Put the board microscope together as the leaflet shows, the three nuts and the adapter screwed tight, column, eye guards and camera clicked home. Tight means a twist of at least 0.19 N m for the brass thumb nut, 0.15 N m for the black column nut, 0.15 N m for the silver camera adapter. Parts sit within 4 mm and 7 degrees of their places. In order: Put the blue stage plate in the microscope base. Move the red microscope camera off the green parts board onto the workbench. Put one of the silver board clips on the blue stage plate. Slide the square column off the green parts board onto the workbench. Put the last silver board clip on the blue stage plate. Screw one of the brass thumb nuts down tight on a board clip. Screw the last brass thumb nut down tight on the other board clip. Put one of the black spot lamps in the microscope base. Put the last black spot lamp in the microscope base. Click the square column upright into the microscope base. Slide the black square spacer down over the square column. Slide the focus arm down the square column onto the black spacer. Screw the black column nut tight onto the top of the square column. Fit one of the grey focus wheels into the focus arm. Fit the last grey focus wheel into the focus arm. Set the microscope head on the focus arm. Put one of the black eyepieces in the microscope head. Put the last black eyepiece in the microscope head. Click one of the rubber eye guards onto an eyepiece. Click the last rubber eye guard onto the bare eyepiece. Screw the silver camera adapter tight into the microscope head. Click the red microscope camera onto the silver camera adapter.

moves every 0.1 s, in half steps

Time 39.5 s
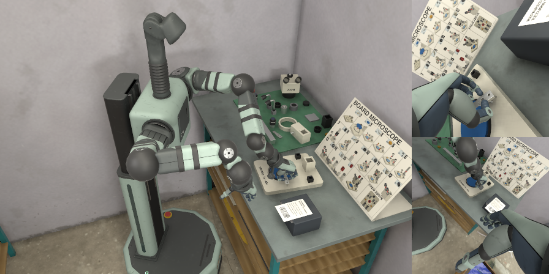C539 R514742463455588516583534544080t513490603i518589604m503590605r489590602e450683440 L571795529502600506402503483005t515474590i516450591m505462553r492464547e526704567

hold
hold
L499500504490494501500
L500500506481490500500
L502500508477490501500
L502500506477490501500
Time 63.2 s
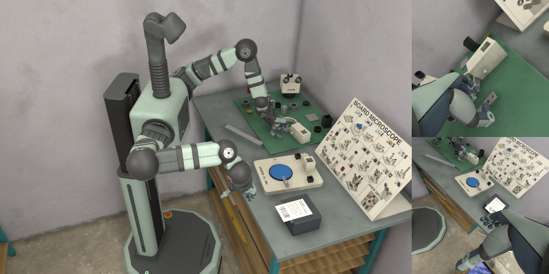C539 R514742463455588516583534544080t513490603i518589604m503590605r489590602e450683440 L575799609501600501415502447015t514480590i514441591m505463563r491466555e532688604

L496534501
L497520503
L499508503
hold
hold
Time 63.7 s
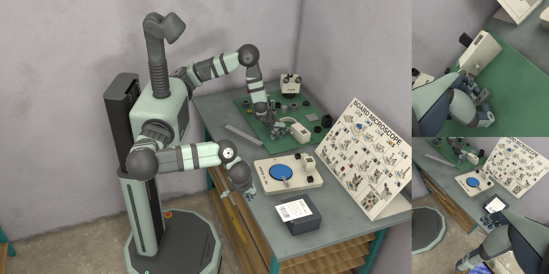C539 R514742463455588516583534544080t513490603i518589604m503590605r489590602e450683440 L575805609502600501415502447015t514480590i514441591m505463563r491466555e534693604

Li500500501
Lt501497500i500503500
Lt501495500i501504500
Li501505500
hold
L498500501i500504500
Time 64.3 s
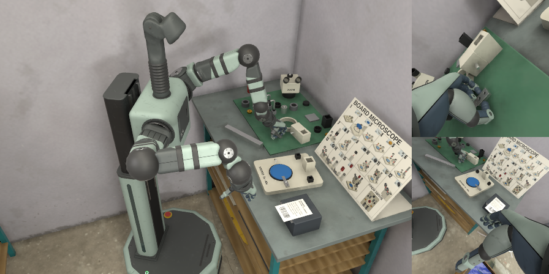C539 R514742463455588516583534544080t513490603i518589604m503590605r489590602e450683440 L575805609502600501415502447009t514476590i515446591m505463563r491466555e534693604

L499496503t500498500i500504500
L499490503t500498500i500504500
L499482503t500497500i500504500
L498478501t500500499i500501499m500500499
L496478501t500498498i500503498m500500498r500500499
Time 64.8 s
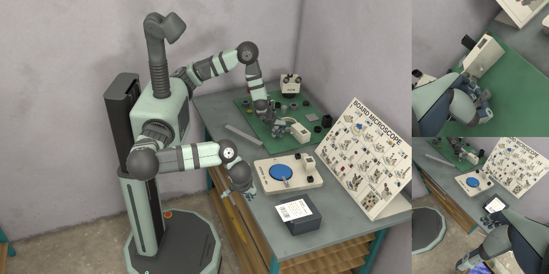C539 R514742463455588515583534544080t513490603i518589604m503590605r489590602e450683440 L575802609502600501415502447006t514475591i515449592m505463563r491466555e533690604

L498482501t501496497i501504497m500500497r500500497
Lt501496498m500500497
Lt501495499i501505498m500500497
L499500503m500500497r500500498
Lt500495499r500500498
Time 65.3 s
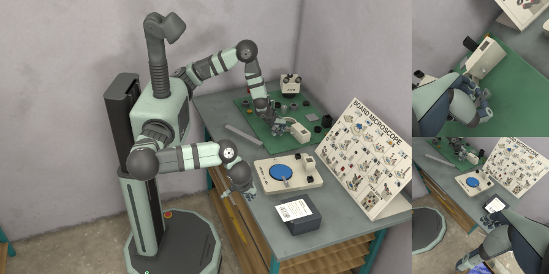C539 R514742463455588516583534544080t513490603i518589604m503590605r489590602e450683440 L575800609502600501415502447005t515474590i515449591m505463558r491466551e532688604

Lm500500497r500500498
hold
L499498503m500500498r500499498
Lm500500498
hold
Lm500499498r500499498
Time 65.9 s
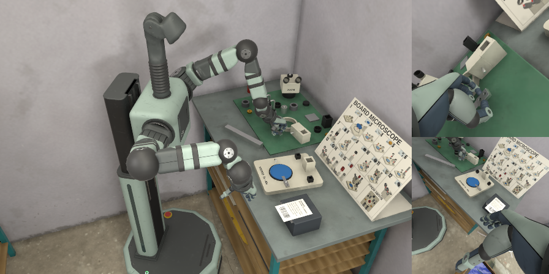C539 R514742463455588515583534544080t513490603i518589604m503590605r489590602e450683440 L575800609502600501415502447005t515474590i515449591m505463554r491465549e532688604

hold
L498498501500502500500
L498494492498510507500
L496488480495522516500
L494482462494540527500
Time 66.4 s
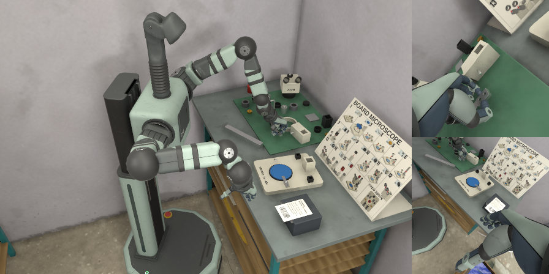C539 R514742463455588516583534544080t513490603i518589604m503590605r489590602e450683440 L575799607496600500411496454006t515474590i515449591m505462553r491464547e531686606

L493478446491556537500
L493478437488568542500
L493482437487576538500
L491488440485580532500
L490494442484582528500
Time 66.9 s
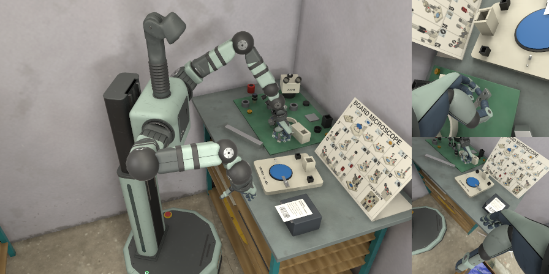C539 R514742463455588516583534544080t513490603i518589604m503590605r489590602e450683440 L572794589461592506411461524005t515474590i515449591m505462553r491464547e528682611

L489498445482582523500
L487500447479582519500
L487500454478584516500
L487498458478584511500
L488498462477582505500
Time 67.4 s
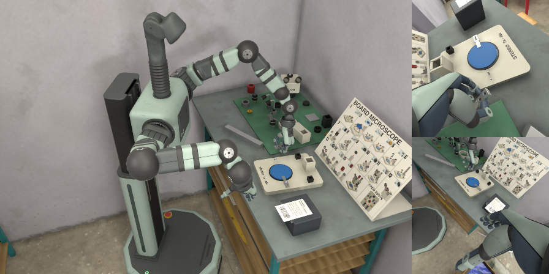C539 R514742463455588515583534544080t513490603i518589604m503590605r489590602e450683440 L569793576459589522463462584005t515474590i515449591m505462553r491464547e533691608

L487498466476582504500
L486498471473584500500
L488498475472582498500
L489498478472580498500
L487498479472580498500
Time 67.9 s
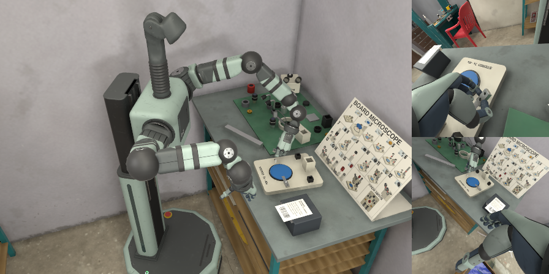C539 R514742463455588515583534544080t513490603i518589604m503590605r489590602e449683440 L567793568479595524536484592005t515474590i515449591m505462553r491464547e537700603

L488498481472580498500
L491496484473578496500
L492496488473578496500
L493496490473576496500
L494496494473570496500
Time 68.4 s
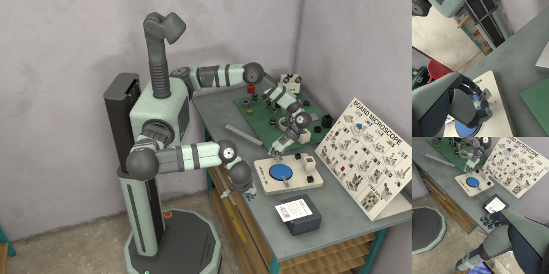C539 R514742463455588516583534544080t513490603i518589604m503590605r489590602e449683440 L565793563496600509589500545005t515474590i515449591m505462553r491464547e538709596

L494498496476562497500
L495506497484544497500
L496514499491526499500
L496512501496512499500
hold
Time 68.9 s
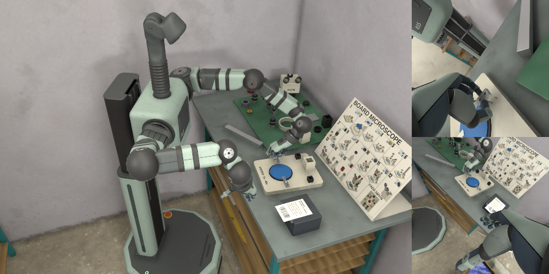C539 R514742463455588516583534544080t513490603i518589604m503590605r489590602e449683440 L565795562499600498599502516005t515474590i515449591m505462553r491464547e539714593

hold
L497508503497496499500
L497516503495492497500
L497512503
hold
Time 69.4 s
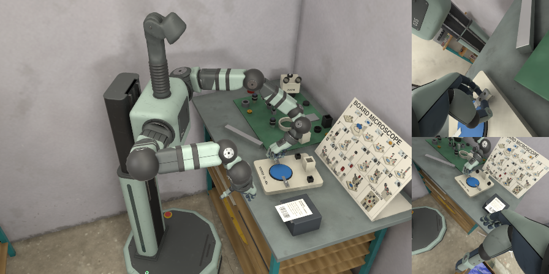C539 R514742463455588516583534544080t513490603i518589604m503590605r489590602e449683440 L565797562500600496598501520005t515474590i515449591m505462553r491464547e539715593

hold
hold
L499502503
L499506503497502499500
L497508503
hold
